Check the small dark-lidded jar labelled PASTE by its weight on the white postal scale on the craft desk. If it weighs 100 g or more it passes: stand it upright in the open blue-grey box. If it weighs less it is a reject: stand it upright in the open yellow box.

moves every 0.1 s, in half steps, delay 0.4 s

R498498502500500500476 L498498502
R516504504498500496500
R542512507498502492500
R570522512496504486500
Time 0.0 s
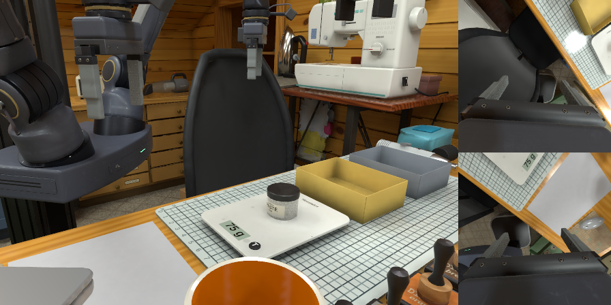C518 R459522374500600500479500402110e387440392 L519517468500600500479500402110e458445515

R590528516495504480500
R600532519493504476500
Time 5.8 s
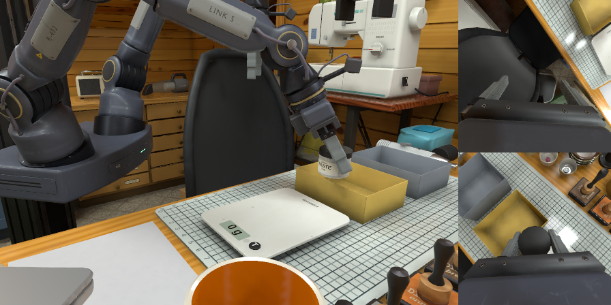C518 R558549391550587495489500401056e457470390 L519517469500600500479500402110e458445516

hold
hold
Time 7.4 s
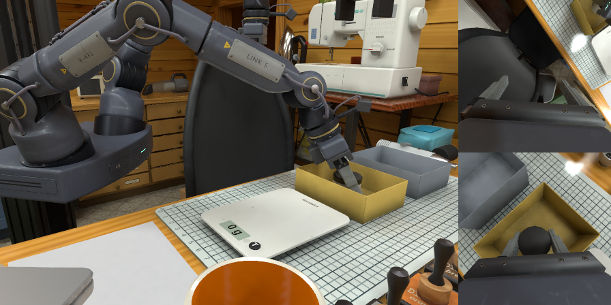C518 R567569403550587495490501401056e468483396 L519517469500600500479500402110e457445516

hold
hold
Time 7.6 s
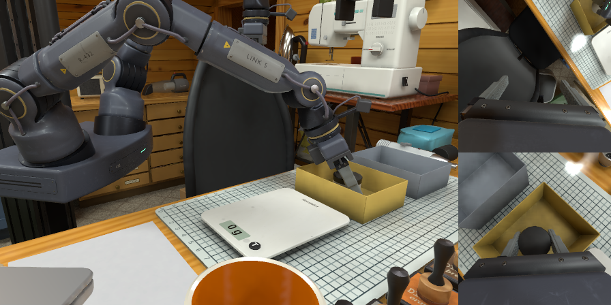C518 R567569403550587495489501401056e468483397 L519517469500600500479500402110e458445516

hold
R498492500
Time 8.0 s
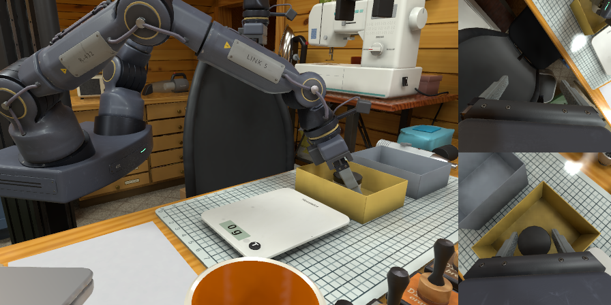C518 R567569403550587495489500401070e468483397 L519517468500600500479500402110e458445516

R470420505
R456412505
R444416506
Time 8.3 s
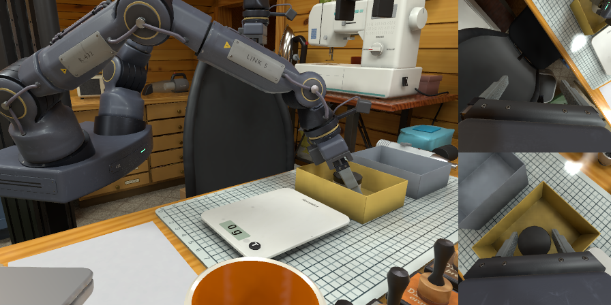C518 R567568403550587495489501401070e467482397 L519517469500600500479500402110e457445516

R436424506
R438440506
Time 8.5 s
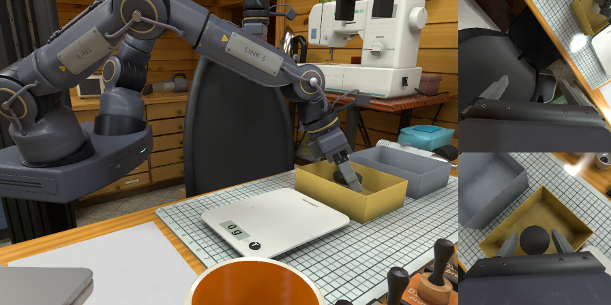C518 R565562403550587495489501401070e464476396 L519517469500600500479500402110e457445516

R448456507
R466476505
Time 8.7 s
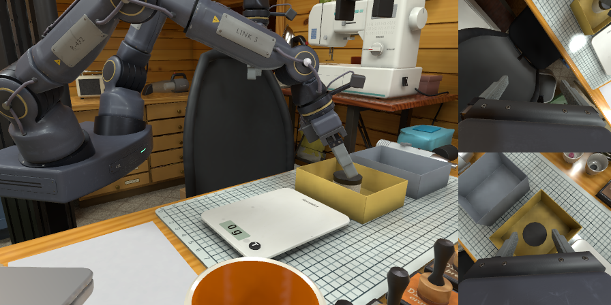C518 R561553403550586495489500401070e458468396 L519517469500600500479500402110e458445516

hold
hold
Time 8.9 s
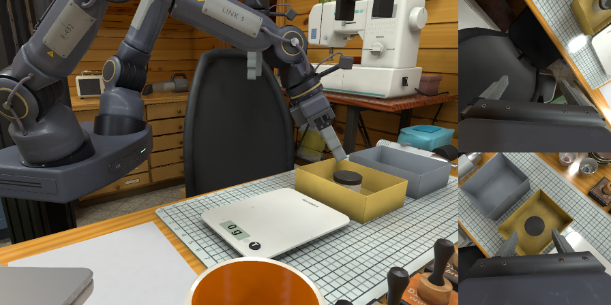C518 R554545404550586495489500401070e452462395 L519517469500600500479500402110e458445516

hold
hold
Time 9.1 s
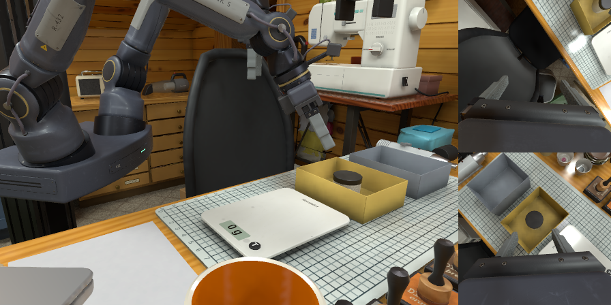C518 R549542404550586495489501401070e449458395 L519517469500600500479500402110e458445515

hold
hold
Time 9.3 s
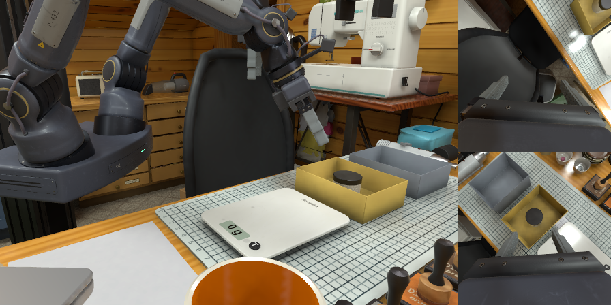C518 R548541405550587495489501401070e449458395 L519517469500600500479500402110e458445515

hold
hold
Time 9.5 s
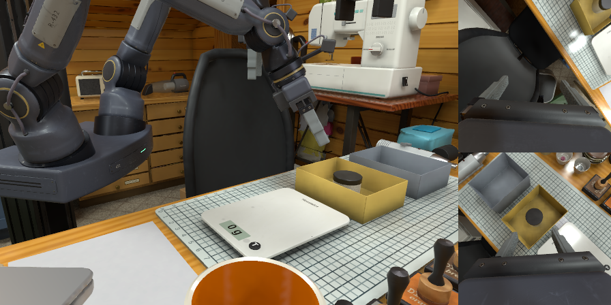C518 R548541405550587495489501401070e449458395 L519517468500600500479500402110e458445515

hold
hold
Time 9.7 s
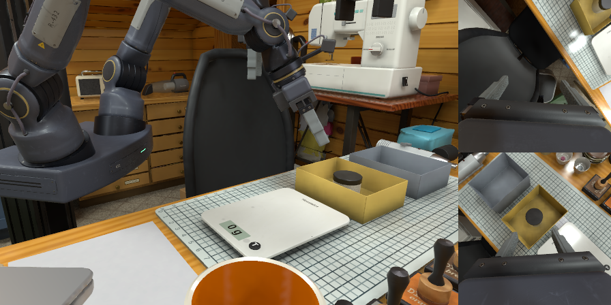C518 R548541405550587495489501401070e449458395 L519517468500600500479500402110e458445515

hold
hold
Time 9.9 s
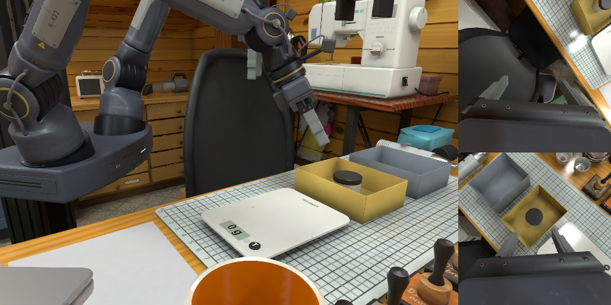C518 R549541405550587495489501401070e449458395 L519517468500600500479500402110e458445515

hold
hold
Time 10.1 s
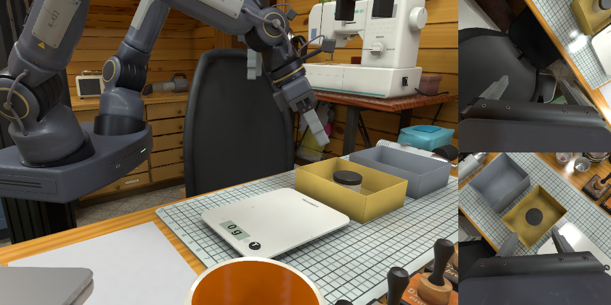C518 R549541405550587495489501401070e449458395 L519517469500600500479500402110e458445516

done
